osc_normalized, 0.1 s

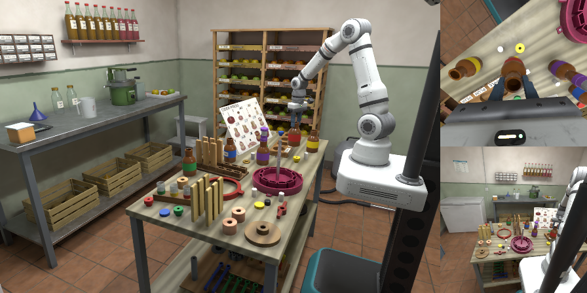R 436 -226 205, 0 1 -100, 45 89 1, 38. Base. Camera 135 1318 647, 42 -84 -35, -90 -45 0

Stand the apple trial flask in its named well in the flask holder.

[0.027, -0.042, -0.002, -0.006, -0.003, -0.115, 0.46, 0.000, 0.000, 0.000]
